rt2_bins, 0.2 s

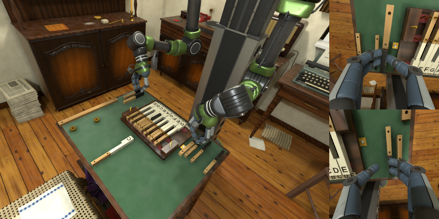R 374 -227 856, 13 -2 -99, -1 -100 2, 20, tips 0 -19 145, 12 18 146, -12 18 146. L 432 195 885, 6 2 -100, -1 -100 -2, 6, tips 0 12 143, 12 -12 146, -12 -12 146. Base. Camera 869 364 1397, -58 -47 -66, -70 71 11

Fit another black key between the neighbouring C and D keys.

0 116 107 126 130 125 128 214 128 128 128 128 128 128 128 128 128 129 98 135 130 129 128 255 128 128 128 128 128 128 128 128 128 128 128 128
